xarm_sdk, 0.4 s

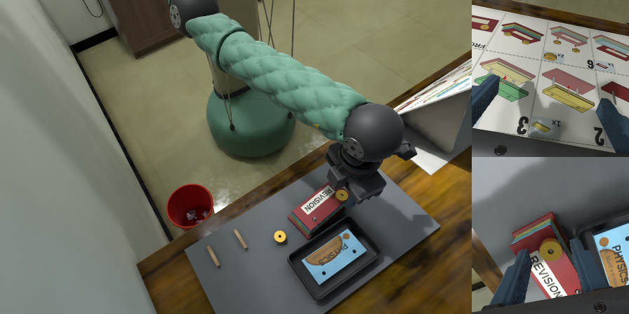R 875 -264 79, 0 0 -100, 99 -15 0, 44. L 806 195 245, 0 0 -100, 0 100 0, 110. Base. Camera 1020 -542 654, -51 20 -84, 50 86 -10
right.set_servo_cartesian([874.8, -263.5, 78.7, 179.9, -0.2, 81.5])
right.set_gripper_position(344)
left.set_servo_cartesian([806.3, 194.9, 245.3, 180.0, -0.2, -180.0])
left.set_gripper_position(850)
base.move(0.0, 0.0, 0.0)

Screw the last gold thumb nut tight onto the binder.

right.set_servo_cartesian([873.5, -304.6, 96.2, 179.9, 0.1, 118.5])
right.set_gripper_position(390)
left.set_servo_cartesian([806.2, 194.5, 245.5, 180.0, -0.2, -180.0])
